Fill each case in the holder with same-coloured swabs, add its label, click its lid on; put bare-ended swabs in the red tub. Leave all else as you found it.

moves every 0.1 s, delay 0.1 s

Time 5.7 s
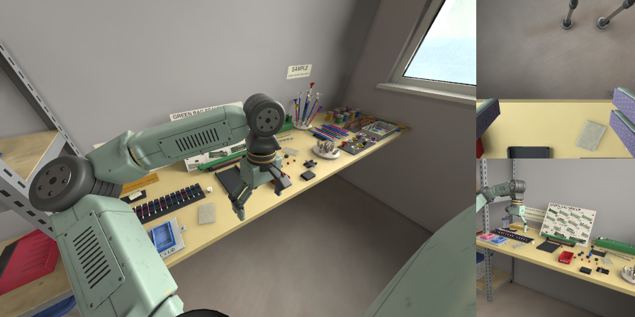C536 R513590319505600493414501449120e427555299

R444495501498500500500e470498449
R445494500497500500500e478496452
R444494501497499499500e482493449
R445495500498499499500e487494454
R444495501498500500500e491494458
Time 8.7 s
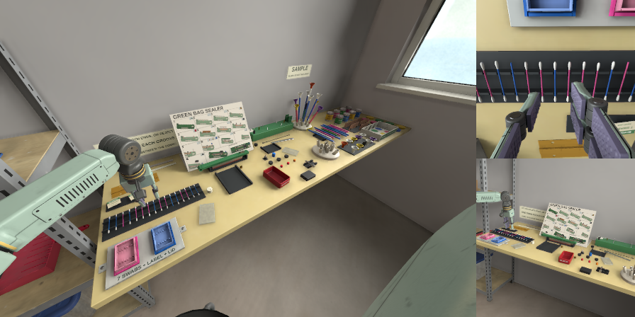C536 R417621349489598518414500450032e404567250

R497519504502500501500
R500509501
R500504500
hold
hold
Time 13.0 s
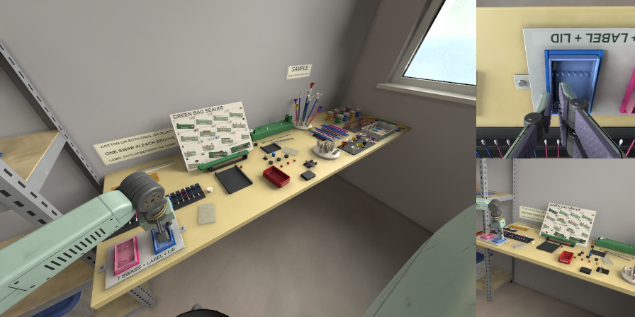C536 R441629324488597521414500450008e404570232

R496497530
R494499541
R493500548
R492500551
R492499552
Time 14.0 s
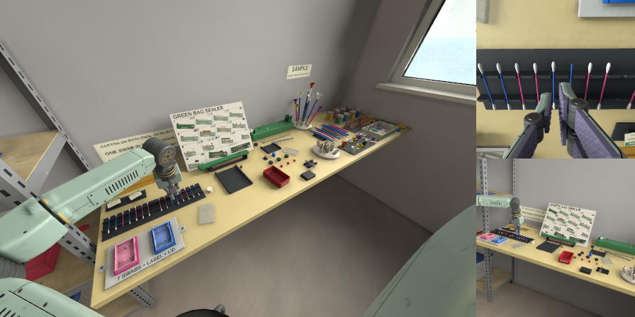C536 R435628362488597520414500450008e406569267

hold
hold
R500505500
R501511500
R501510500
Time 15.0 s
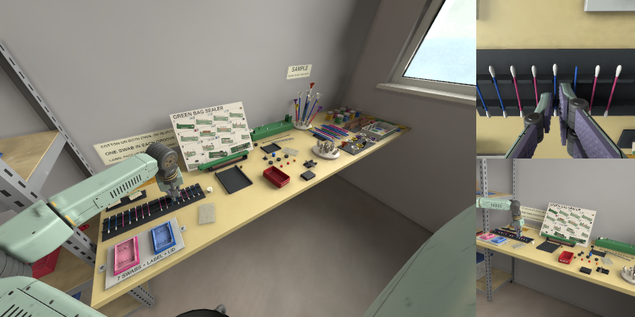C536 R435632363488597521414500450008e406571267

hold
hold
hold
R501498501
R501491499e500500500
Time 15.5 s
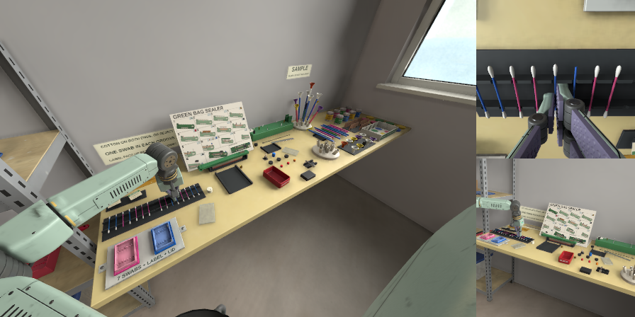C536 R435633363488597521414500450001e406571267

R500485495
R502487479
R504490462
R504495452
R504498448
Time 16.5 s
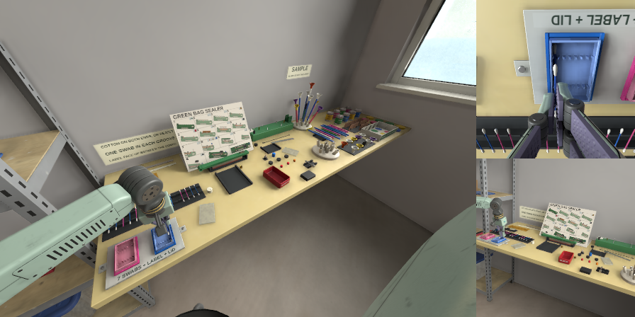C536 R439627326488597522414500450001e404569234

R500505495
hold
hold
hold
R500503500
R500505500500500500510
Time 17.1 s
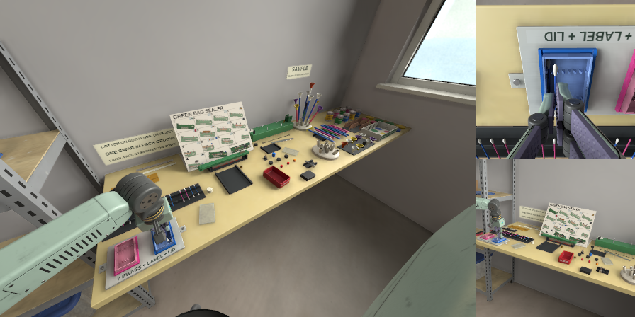C536 R439629323488597521414500450001e404570230

R501504500500500500503
hold
R500500500
R500499500
R500496500
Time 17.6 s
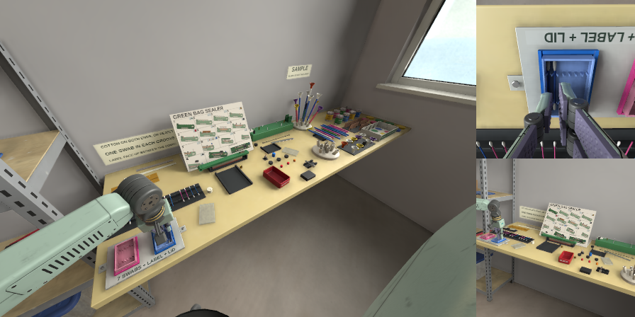C536 R439630323488597521414500450008e404570231

R499493500
R494493502
R487495505
R476497510
R466498514e499507500
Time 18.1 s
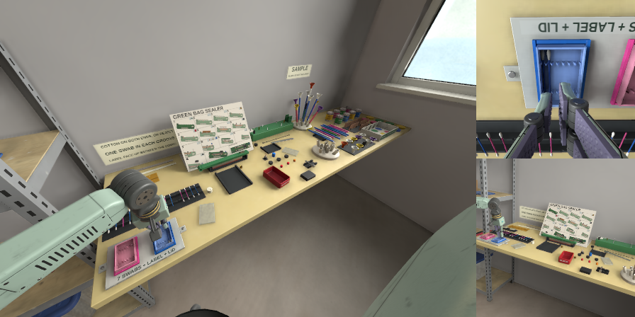C536 R435627325488597521414500450008e404569230

R460500516
R457500518
R455500518
R456500518
R458500517
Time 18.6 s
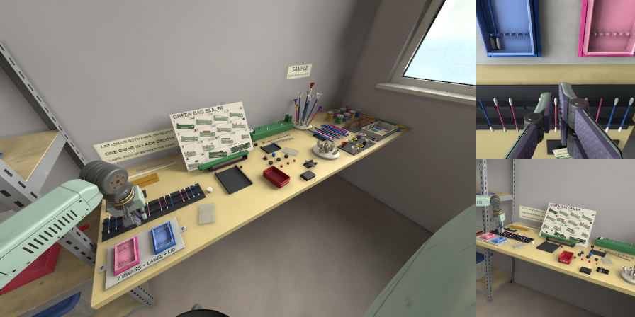C536 R412627334488597521414500450008e404572232

R463500515
R474503511
R485506506
R494504503
hold
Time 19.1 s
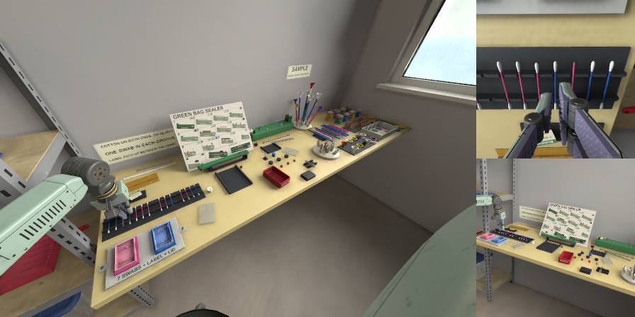C536 R397629340488597521414500450008e403574237

hold
R500500500
R500501500
R501506500
R501510501
R501510501
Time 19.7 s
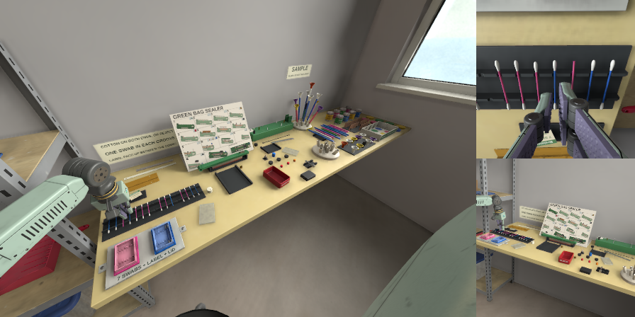C536 R397630340488597521414500450008e403574237

R500507500500500500492
R500504499
R500502500
hold
hold
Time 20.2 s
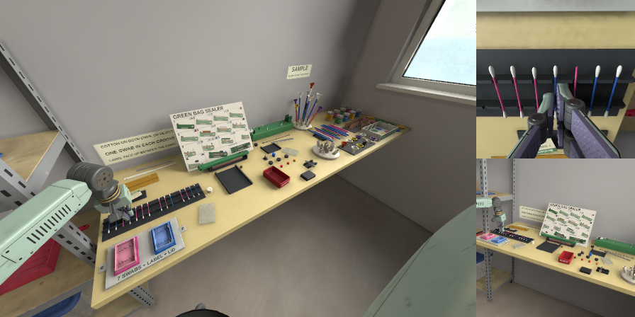C536 R397633340488597521414500450002e403576237

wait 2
R500501500
R500499500
R501493500
R504486499
R515485493
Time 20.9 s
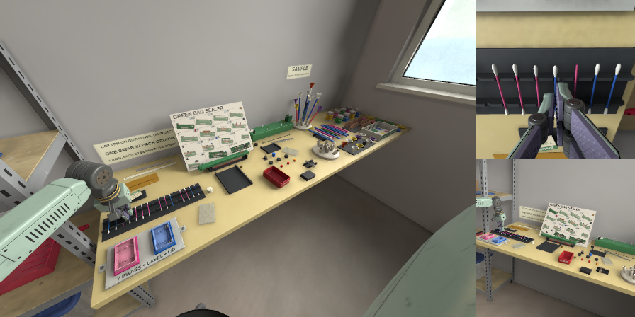C536 R398631340488597521414500450001e403575237

R528489487
R537494483
R543498480e502498488
R544500480
R544501480
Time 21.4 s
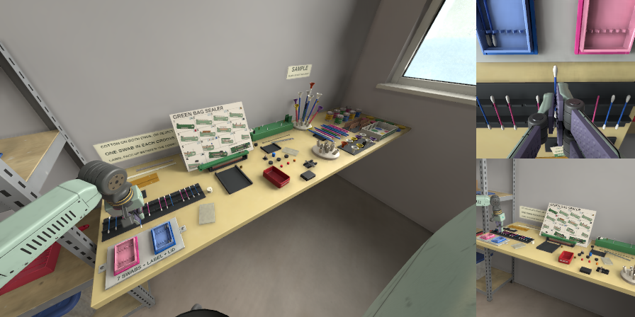C536 R416627332487597521414500450001e404571231

R544501480
R541501481
R531503486
R521505491
R510505496
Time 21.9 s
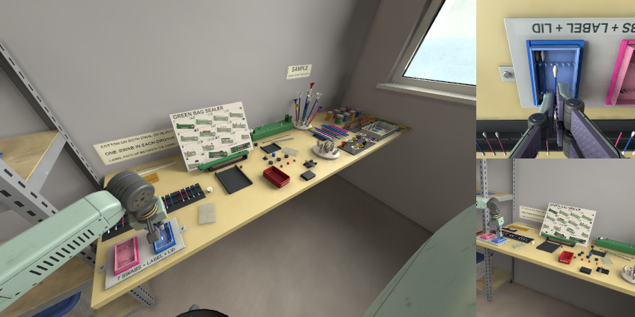C536 R436627323487597521414500450001e404569228

R504504499
hold
R500501500
hold
hold
R500505500
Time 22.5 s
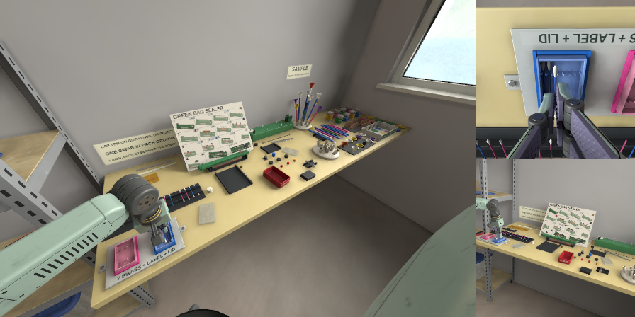C536 R438629322488597521414500450001e404570228

R500510500
R500509500
R500505500500500500510
R500502500500500500503
hold
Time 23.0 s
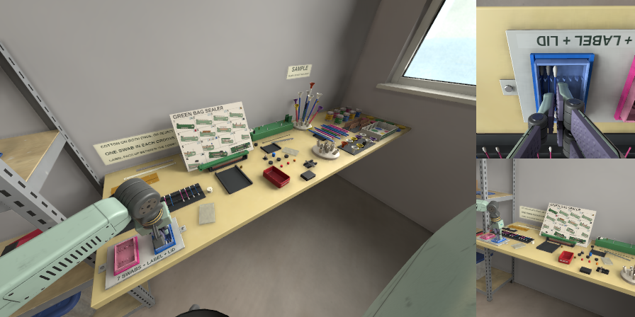C536 R438632322488597521414500450004e404571229

R500499500
R500498500
R499494500
R500490501
R501489506
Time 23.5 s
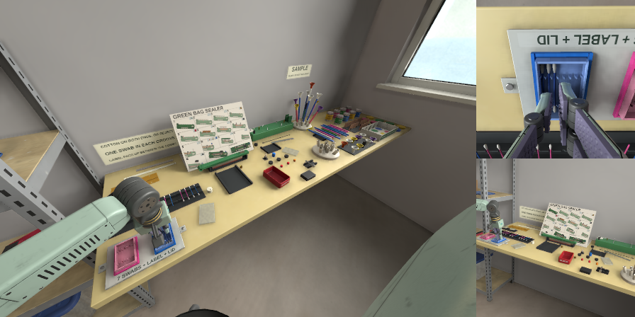C536 R438630322488597521414500450008e404571228

R503491513
R506494527
R509497541
R512499549
R512500551
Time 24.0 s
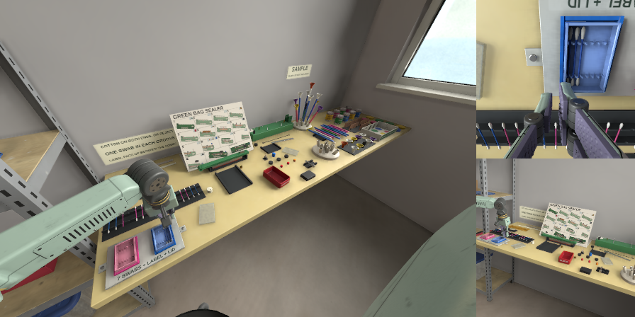C536 R441627336488597521414500450008e404568242

R512500552
R512499553e510502553
R512500550e512504548
R510501544
R507503532
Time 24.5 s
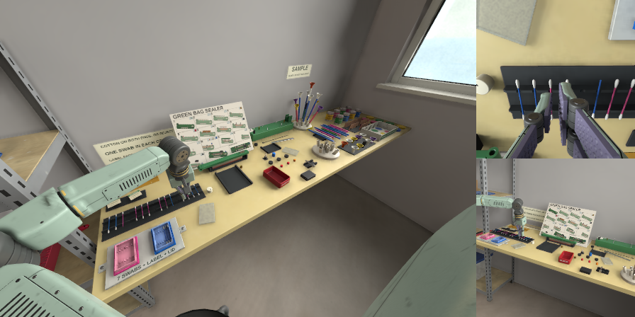C536 R448627364488597520414500450008e408567271

R504505520
R502504509
R500502503
hold
hold
R500506500
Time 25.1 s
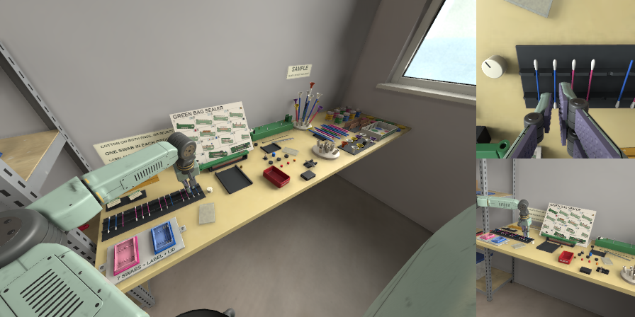C536 R449628371488597521414500450008e411569280

R501511500
R501510500
R500506500500500500492
R500503500
R500502500
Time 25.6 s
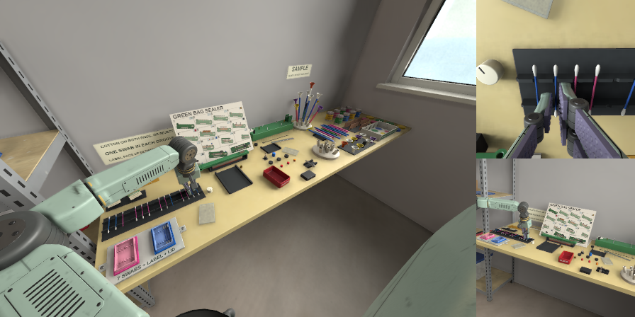C536 R449632371488597521414500450007e411570280

hold
hold
hold
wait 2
R500498500
R499492499
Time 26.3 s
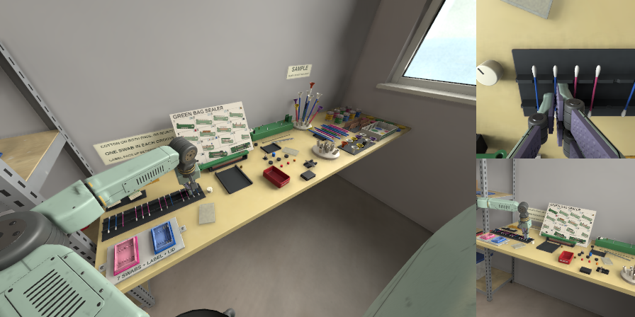C536 R449632371488597521414500450001e411571280

R498485495
R495485479
R490490463
R487495453
R486499448
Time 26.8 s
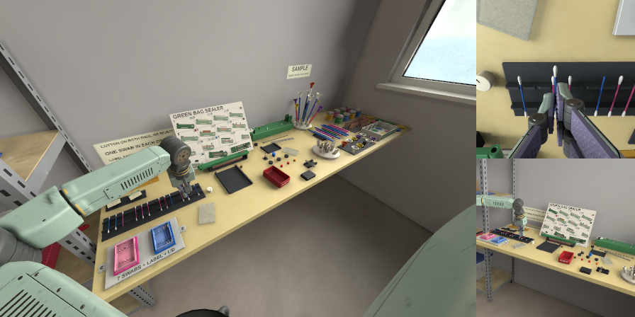C536 R446626360488597522414500450001e408567272

R487501448
R487501447e492506445
R487501448e496505444
R487501450e500504443
R489503458
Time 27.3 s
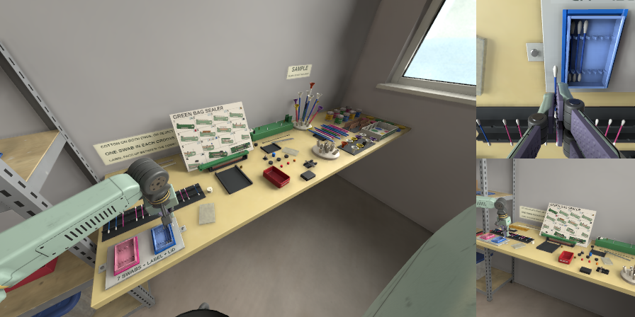C536 R439627332488597522414500450001e403568242

R493505471
R496506485
R498504495
R499502500
hold
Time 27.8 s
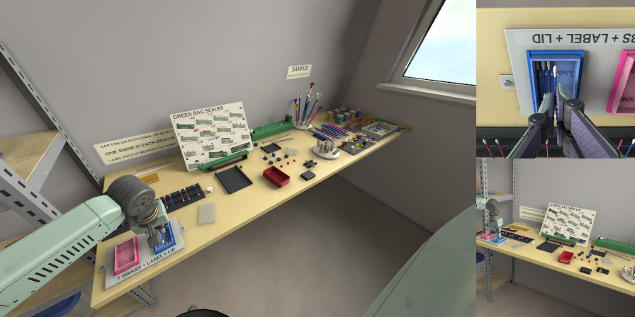C536 R436629321488597521414500450001e405570226

hold
hold
R500505500
R500510500
R501509500
R500505500500500500510
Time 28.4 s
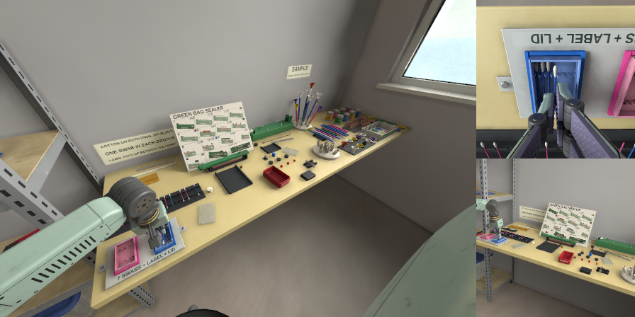C536 R436631321488597521414500450001e404571227

R500502500500500500503
hold
hold
R500499500
R500494500
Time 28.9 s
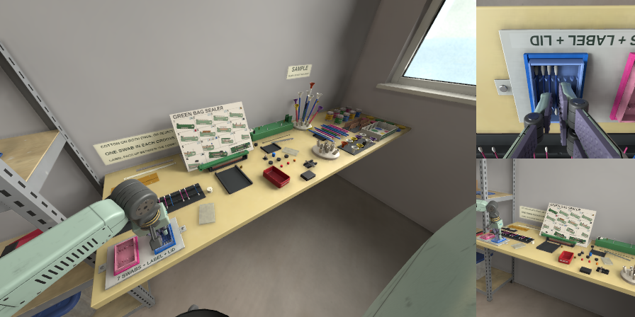C536 R436632321488597521414500450008e404572227

R499489500
R494488501
R487491503
R473494508
R460497512
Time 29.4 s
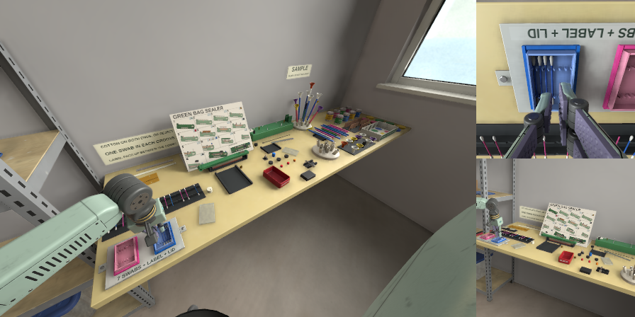C536 R434628322488597521414500450008e405570226

R452500513
R451500513
R450500514
R449500514
R451500513
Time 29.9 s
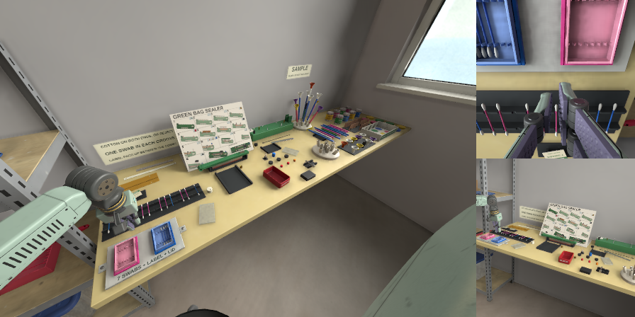C536 R408627329489597521414501450008e404572227

R456500512
R467503510
R479506506
R491505503
hold
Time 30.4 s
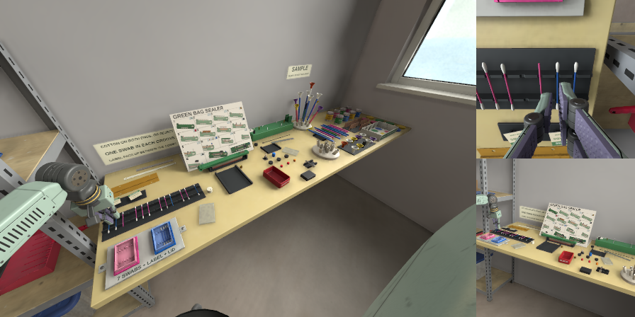C536 R388628334489597521414501450008e403574232

hold
hold
R501505500
R501511500
R501511501
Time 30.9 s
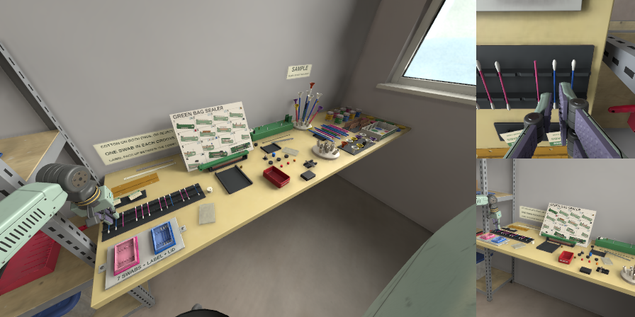C536 R388629335488597521414500450008e403575232

R500507500500500500492
R500503500
R500502500
hold
hold
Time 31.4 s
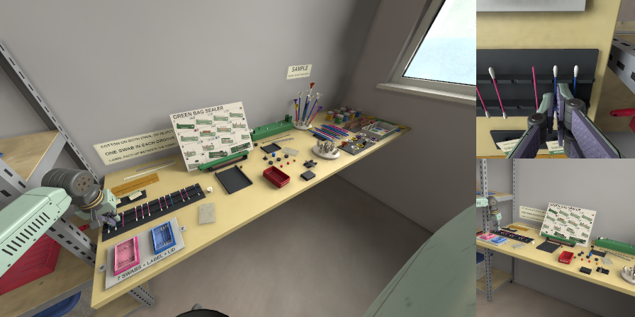C536 R388633335488597521414500450002e403576232

hold
hold
hold
R501498500
R501492500
R504486499
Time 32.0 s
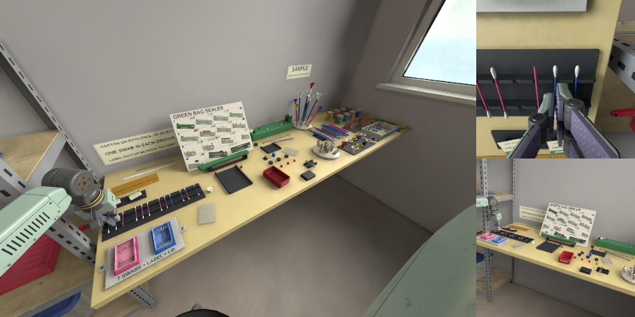C536 R388632335488597521414500450001e403576232

R518486494
R534489489e502497488
R545494486e502499487
R548499485e503495488
R550501485e502496490
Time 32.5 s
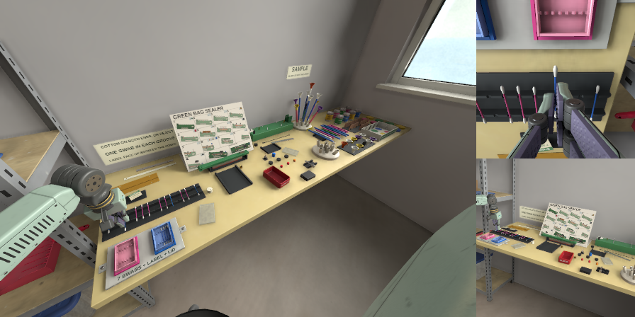C536 R404627330487597521414500450001e404574227

R549500485e502496494
R549500485e501496496
R547502485e501496499
R538503489
R526505493
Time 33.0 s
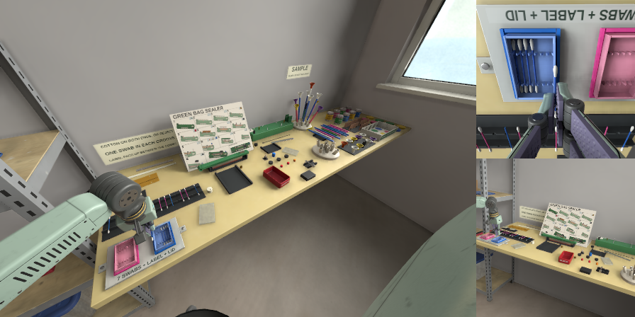C536 R430627322487597521414500450001e405570224

R514505496
R504504499
hold
hold
R500500500
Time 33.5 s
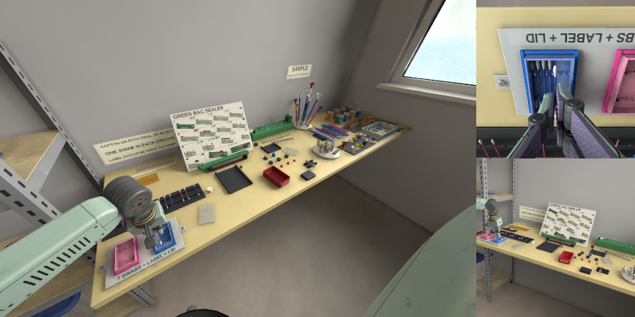C536 R435629320488597521414500450001e405570225

hold
R500501500
R500505500
R500509500
R499509500
R500506499500501500510
R500502499500501500503
